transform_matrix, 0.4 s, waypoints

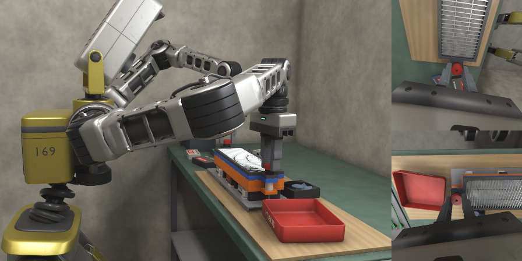R 438 -226 984, 0 0 -100, -23 97 0, 23. L 431 90 984, 0 0 -100, -99 10 0, 25. Base. Camera 89 -1013 1195, 21 96 -16, 98 -21 1
right matrix: -0.972 -0.234 0.003 0.438 -0.234 0.972 0.001 -0.226 -0.003 0.000 -1.000 0.984; gripper: 0.023
left matrix: -0.100 -0.995 -0.003 0.431 -0.995 0.100 0.001 0.090 0.000 0.003 -1.000 0.984; gripper: 0.025
base: 0.000 0.000 0.000

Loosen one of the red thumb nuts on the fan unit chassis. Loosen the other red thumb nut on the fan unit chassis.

right matrix: -0.970 -0.241 0.003 0.438 -0.241 0.970 0.001 -0.226 -0.003 0.000 -1.000 0.984; gripper: 0.038
left matrix: -0.099 -0.995 -0.003 0.431 -0.995 0.099 0.001 0.090 0.000 0.003 -1.000 0.984; gripper: 0.038
